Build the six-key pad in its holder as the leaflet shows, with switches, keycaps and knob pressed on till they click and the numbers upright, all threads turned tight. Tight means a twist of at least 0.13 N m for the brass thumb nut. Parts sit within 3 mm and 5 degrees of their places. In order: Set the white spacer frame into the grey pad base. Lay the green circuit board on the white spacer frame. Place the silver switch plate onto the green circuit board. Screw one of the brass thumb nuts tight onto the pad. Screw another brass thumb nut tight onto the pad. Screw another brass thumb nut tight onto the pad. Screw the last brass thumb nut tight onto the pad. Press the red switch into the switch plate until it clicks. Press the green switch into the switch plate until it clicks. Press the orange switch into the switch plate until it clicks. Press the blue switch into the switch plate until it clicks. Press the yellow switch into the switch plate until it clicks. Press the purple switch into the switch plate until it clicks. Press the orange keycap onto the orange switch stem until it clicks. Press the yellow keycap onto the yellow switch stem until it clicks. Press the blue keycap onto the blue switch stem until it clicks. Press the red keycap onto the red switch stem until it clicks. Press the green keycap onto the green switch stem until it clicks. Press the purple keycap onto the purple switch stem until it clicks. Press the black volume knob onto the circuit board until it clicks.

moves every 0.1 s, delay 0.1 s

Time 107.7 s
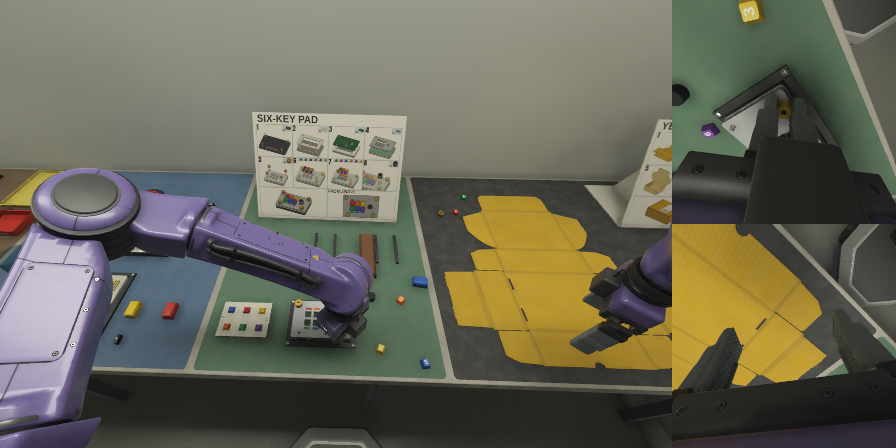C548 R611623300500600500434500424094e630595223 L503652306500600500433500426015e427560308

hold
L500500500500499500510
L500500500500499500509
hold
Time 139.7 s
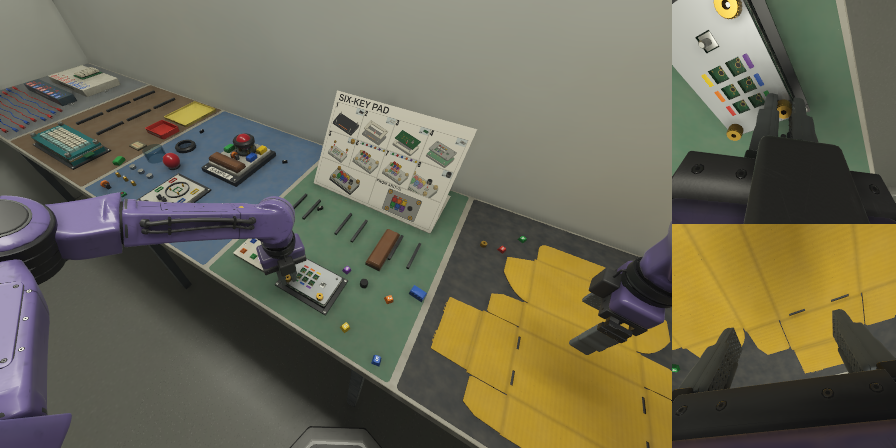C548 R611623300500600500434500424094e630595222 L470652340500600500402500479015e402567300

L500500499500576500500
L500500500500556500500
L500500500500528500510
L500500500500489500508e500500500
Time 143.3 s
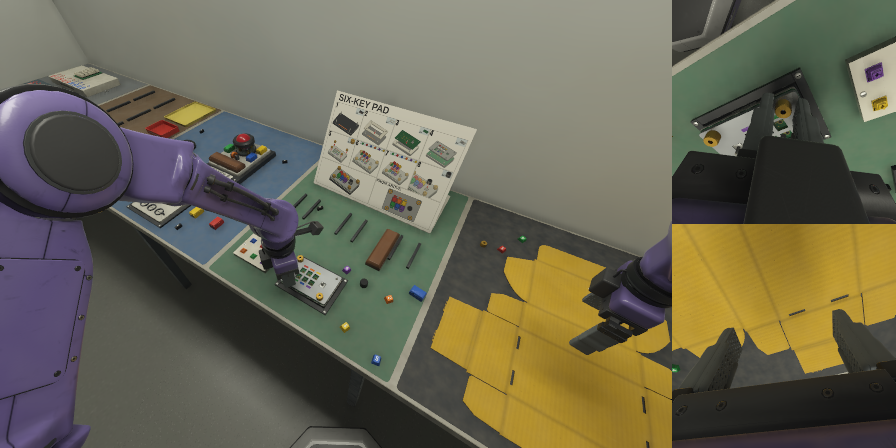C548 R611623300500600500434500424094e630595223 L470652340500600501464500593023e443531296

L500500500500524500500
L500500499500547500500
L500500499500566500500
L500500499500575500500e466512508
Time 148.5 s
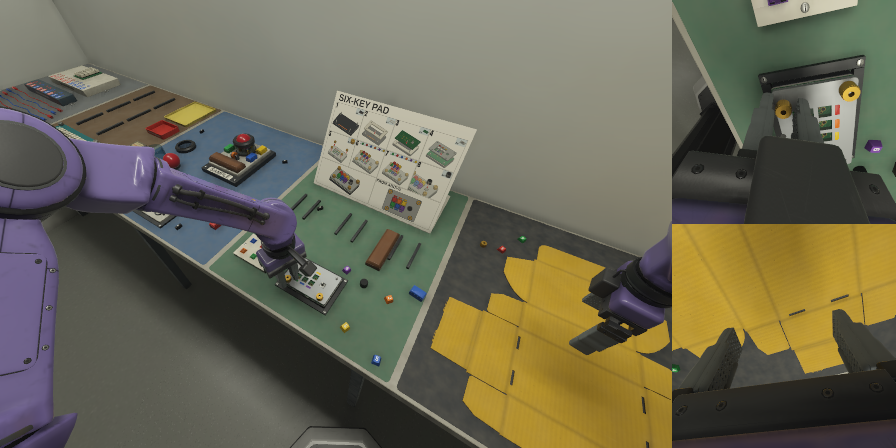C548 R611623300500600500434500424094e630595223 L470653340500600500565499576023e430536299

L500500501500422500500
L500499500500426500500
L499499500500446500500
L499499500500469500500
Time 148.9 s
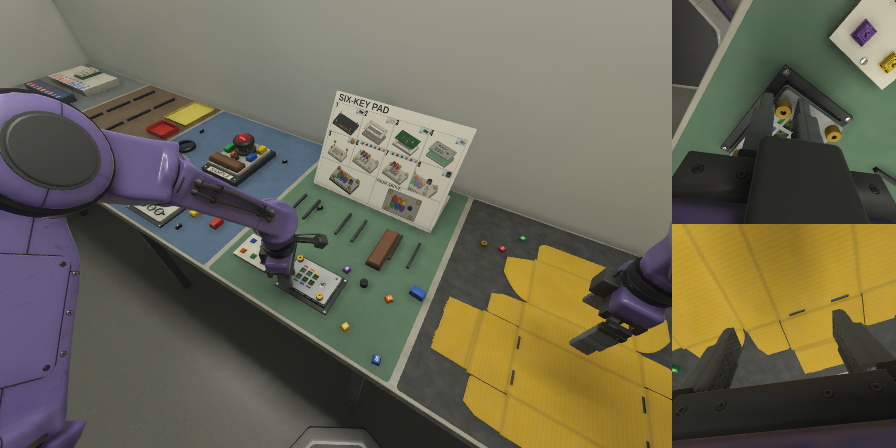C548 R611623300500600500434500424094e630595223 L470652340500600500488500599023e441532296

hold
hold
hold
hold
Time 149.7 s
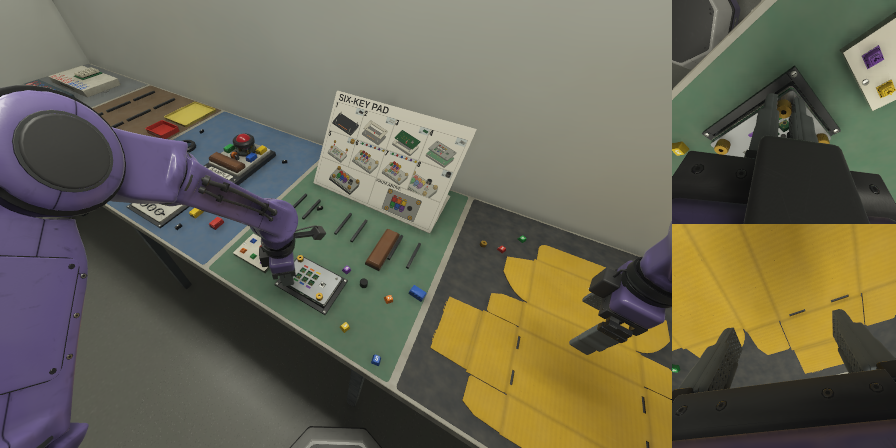C548 R611623300500600500434500424094e630595223 L469652340500600500498500600015e437533297

L500500500500577500500e464517507
L500500500500578500500
L500500500500578500500e464521506
L500500500500578500500
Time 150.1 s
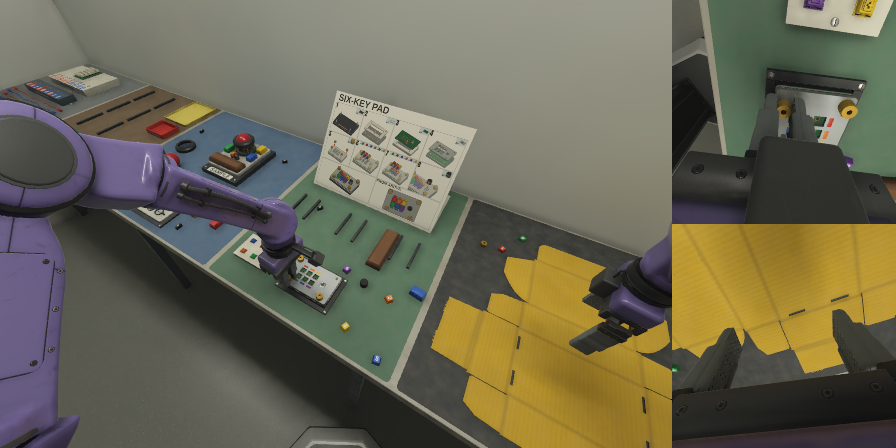C548 R611623300500600500434500424094e630595223 L470652340500600500573500568015e426538299

L500500500500578500500
L500500500500578500500e471524504
L500500500500577500500
L500500500500577500500e474526502
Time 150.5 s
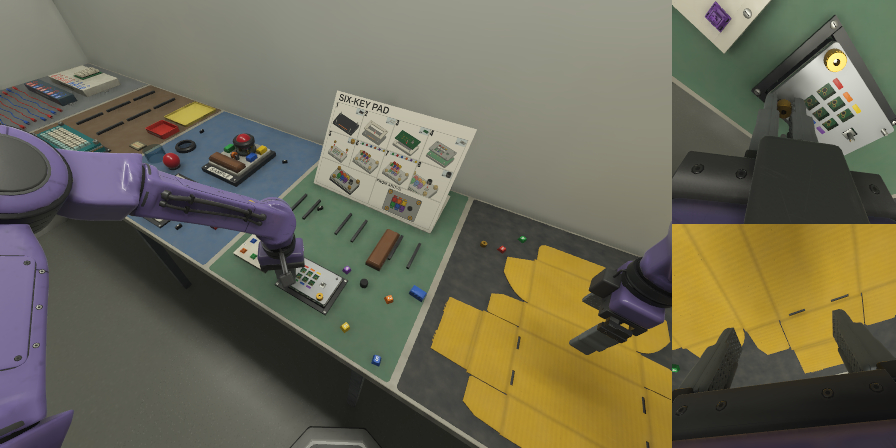C548 R611623300500600500434500424094e630595222 L470652340500600500599500490015e417545300

L500500500500578500500
L500500500500578500500
L500500500500578500500e483523501
L500500500500578500500
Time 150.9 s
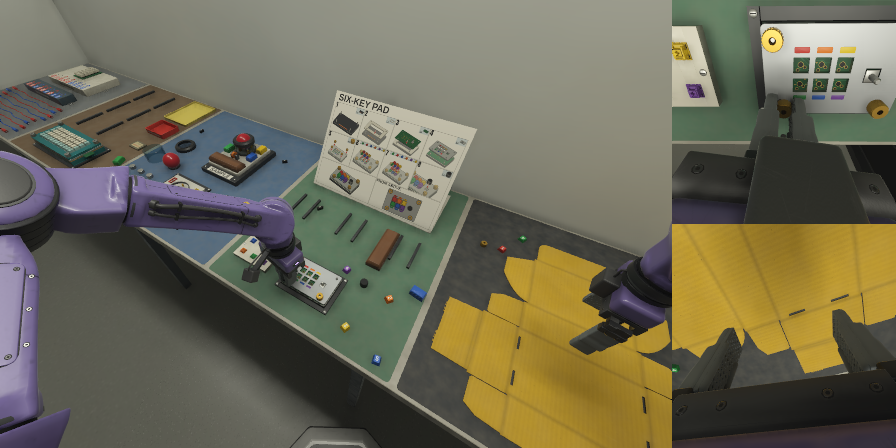C548 R611623300500600500434500424094e630595222 L470652340500600500558500419015e411552301

L500500500500578500500e484523500
L500500500500578500500
L500500500500578500500e487522499
L500500500500578500500
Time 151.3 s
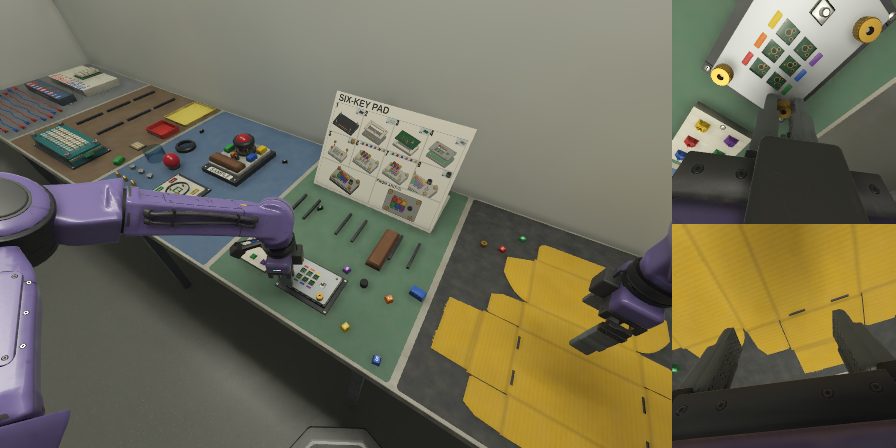C548 R611623300500600500434500424094e630595222 L470653340500600500477500403015e406559301

L500500500500578500500
L500500500501576500500e492518499
L500500500500500500500
hold
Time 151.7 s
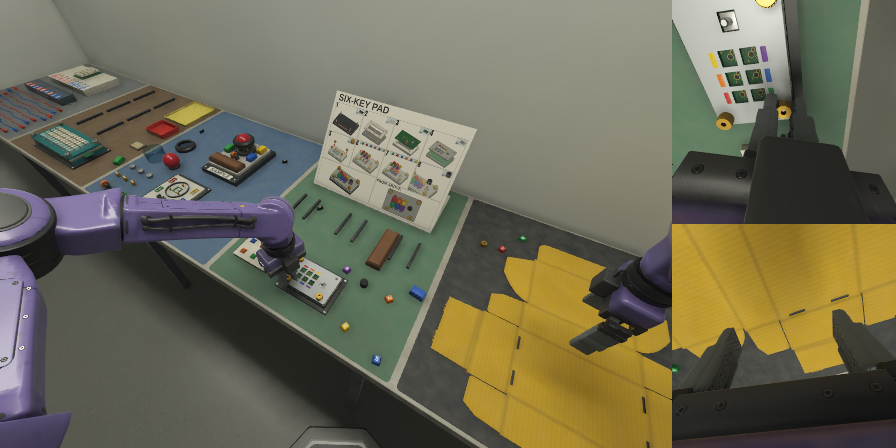C548 R611623300500600500434500424094e630595222 L470652340500600500413500450017e403564300

hold
hold
hold
L500500500500499500510
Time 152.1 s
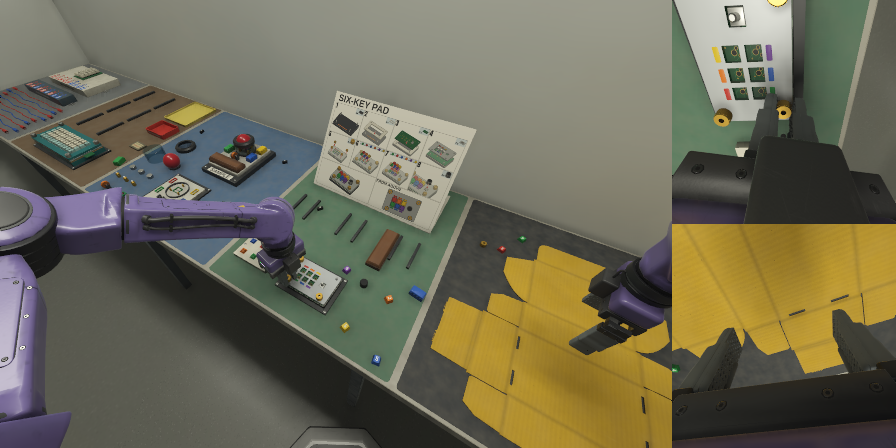C548 R611624300500600500434500424094e630595223 L469653340500600500431500428016e405561301

L500500500500500500508
hold
hold
hold
hold
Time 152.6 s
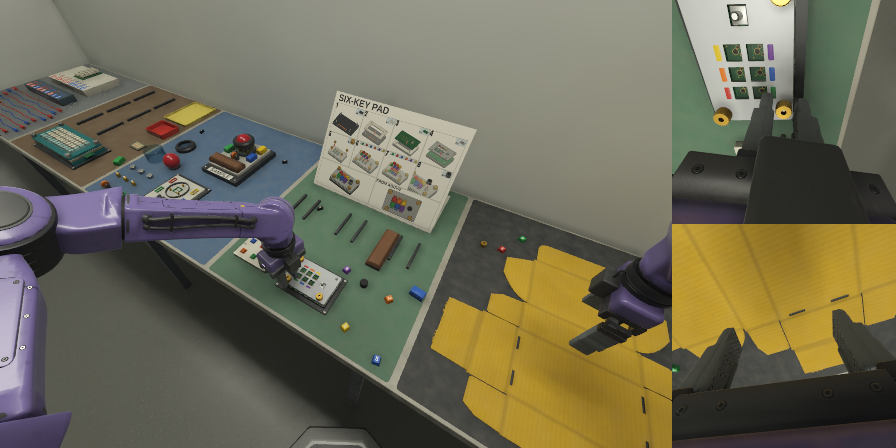C548 R611624300500600500434500424094e630595222 L470653340500600500431500428024e405561301

R499502509500495500495 L499490499
R498505521500488500486 L496480498500499500500
R496509538500478500500 L485469493500498500500e481484485
R494512552500469500488e512453544 L471464488500493500500e469483476
R493515565501462500500e509423556 L454465479500480500500e456482463
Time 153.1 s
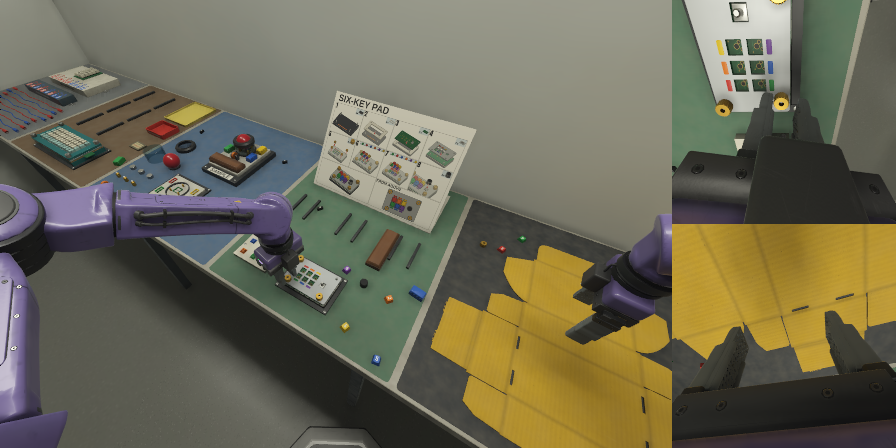C548 R610625307500600499446499416069e632588231 L467646339500600500432500427024e400557297

R493516572501458500489e499403567 L441469473500466500500e449484453
R494516577501457500500e484407577 L432475468499458500500e445491443
R492517580502455501488 L427479466499457500500e444501435
R489519583502453501500 L426482465499458500500e446511428
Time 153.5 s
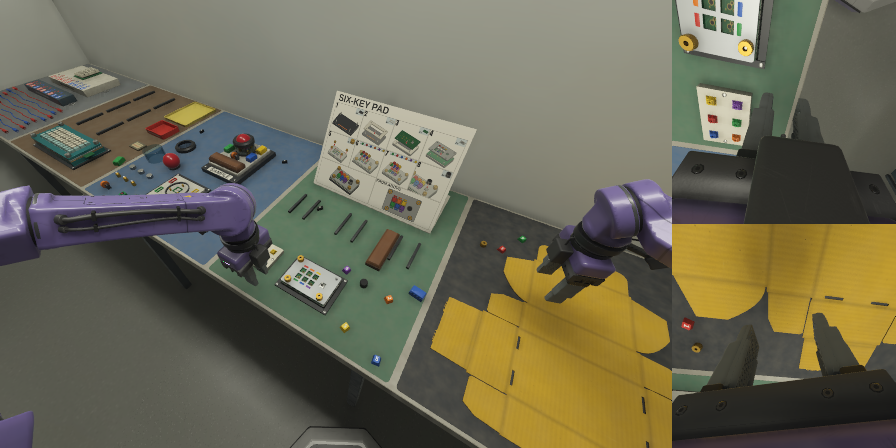C548 R609630329501600498488498401046e630559254 L449636331500600501460501408024e383554281

R487520584502452502486 L426483465499459500500e450525423
R487522581502449501500 L427484465499460500500e457542421
R488522576502448501496 L427485465499460500500
R489523565502456501500 L427486465499461500500
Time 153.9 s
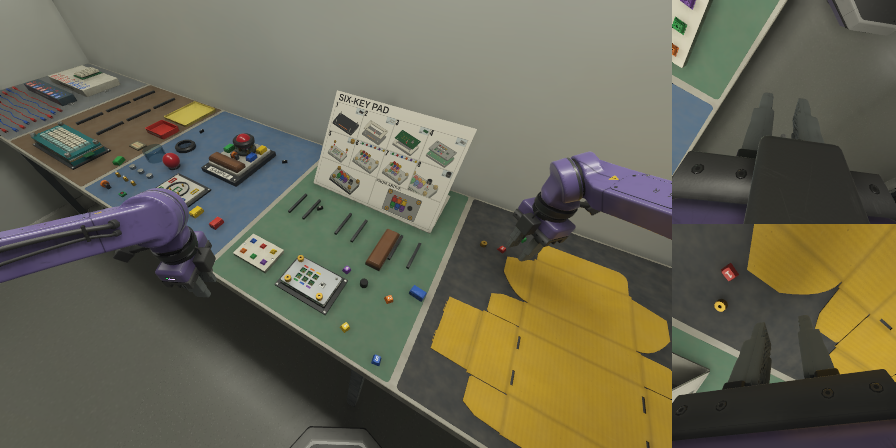C548 R606635351500600498533498406031e619554273 L428631322501600501498501400024e371560262

R492523553502468501500 L428486465499461501500
R494524539 L432487467499463501500
R496523526501491500500 L438488470499466501500
R498517515 L449491475499473501500
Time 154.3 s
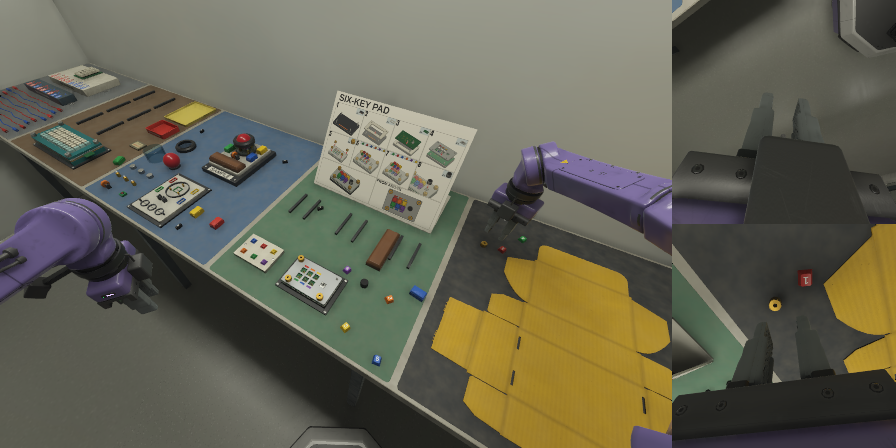C548 R604643370500600499568499427027e605563292 L404626310501600501543501410024e367588233

L461493481498479501500
R500504503 L475496488
hold
hold
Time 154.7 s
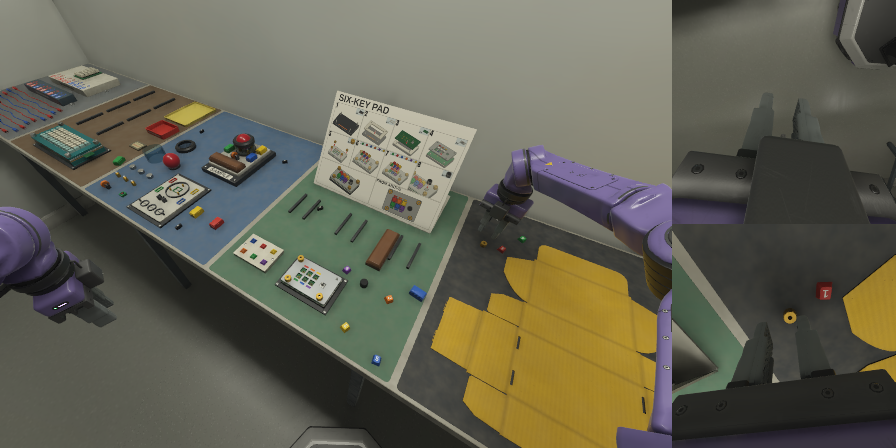C548 R603647373500600500570500428027e603565294 L392624304501600500562500421024e369593227

L498500499500499501500
hold
hold
R500505498500494500500
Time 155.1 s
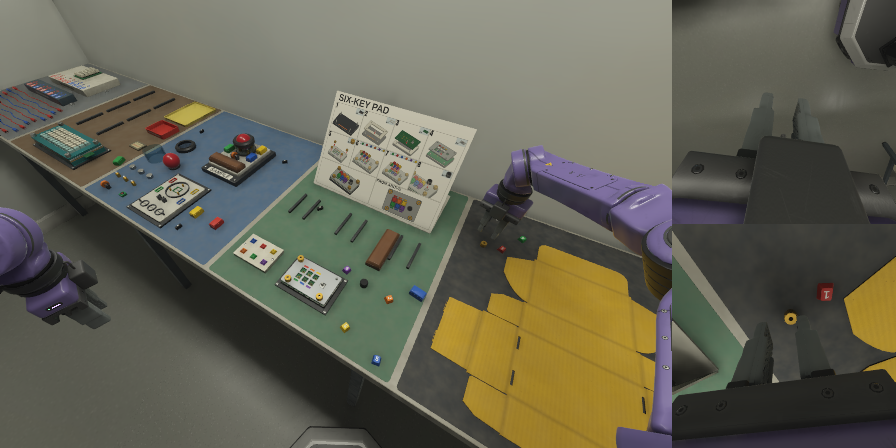C548 R603647373500600500570500428027e602566294 L391624304500600500563500422024e369593226

R501511496501487500500
R501516495501480500500
R501518495501478500500
R501518495500483500500
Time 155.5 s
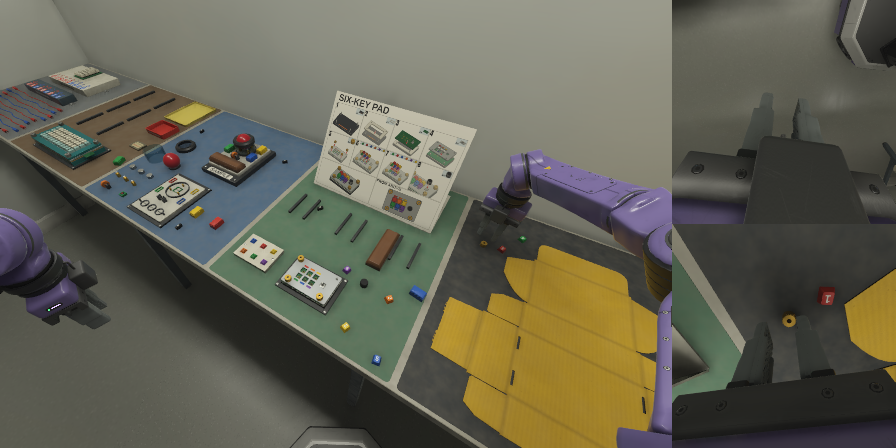C548 R603650372500600500579500438027e604567293 L391624304500600500563500422024e369593226

R500518496
R500518497
R500516499
R500512500
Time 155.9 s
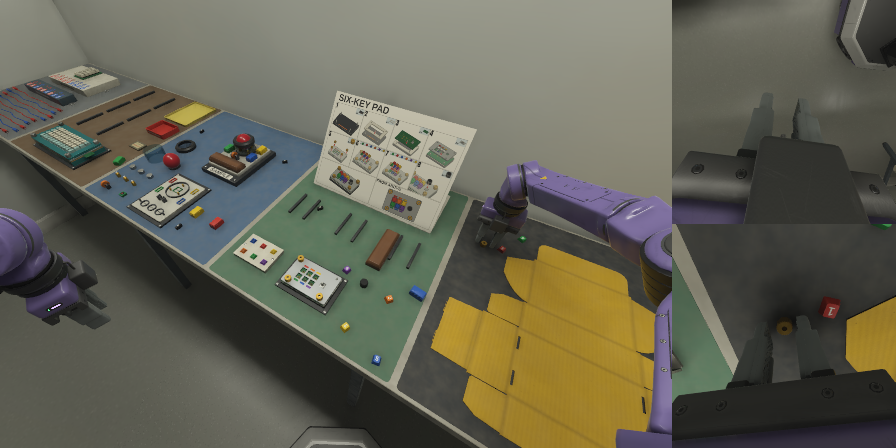C548 R604655371500600500585500448027e604569293 L391624304500600500563500422024e369593226

hold
hold
R500500500500500500493
hold
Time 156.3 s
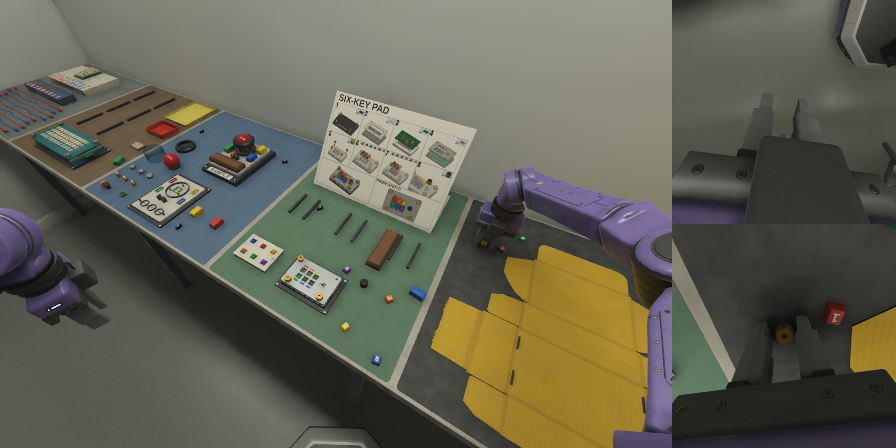C548 R603658371500600500585500448027e603571294 L391624304500600500563500422024e369593226

hold
hold
R500500500500500500491
hold
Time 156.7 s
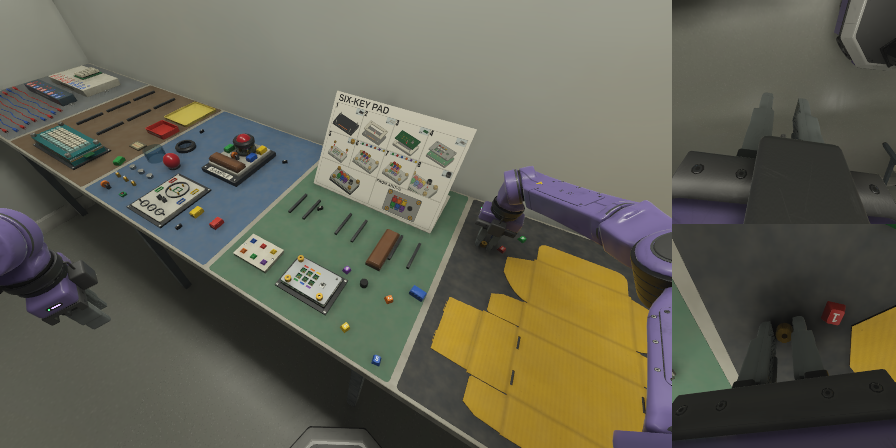C548 R604658371500600500585500448015e603571294 L391624304500600500563500422024e369593226

hold
hold
R500490499500500500494
R498478499
R488464496
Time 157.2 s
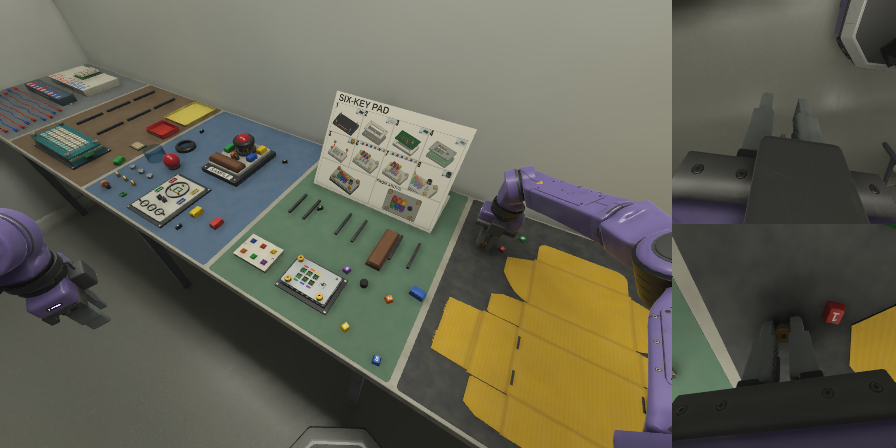C548 R603656371500600500585500448015e604569293 L391624304500600500563500422024e369593226

R476457492500496501500
R466461490500479500500
R462471488500459500500
R458482487500443500500
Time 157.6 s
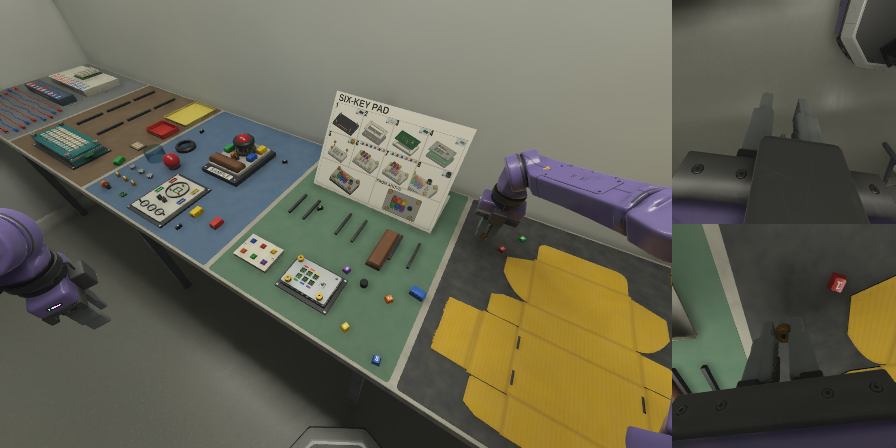C548 R595644369500600501593500464015e606561290 L391624304500600500563500422024e369593227

R455489486499435500500
R449493485499432500500
R444496483500431500500
R439497482500430500500
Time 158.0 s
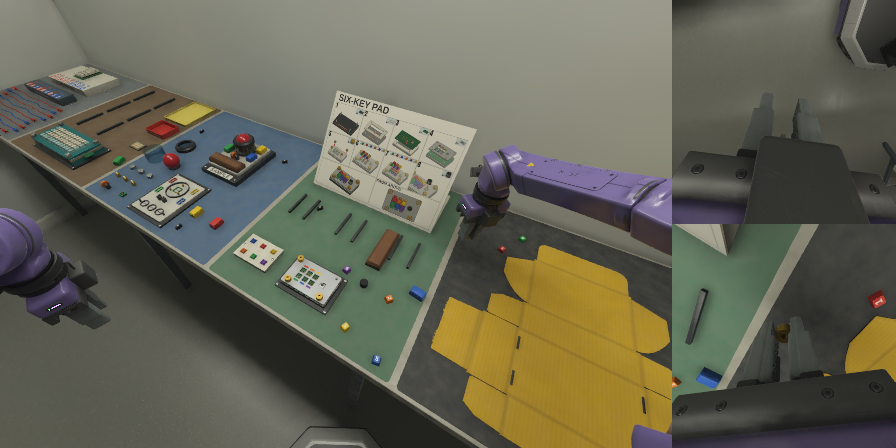C548 R579641364500600500594500534015e605557289 L391624304500600500563500422024e368593226

R438499481500430500500
R437499481500430500500
R437500481500431500500
R437500481500431500500
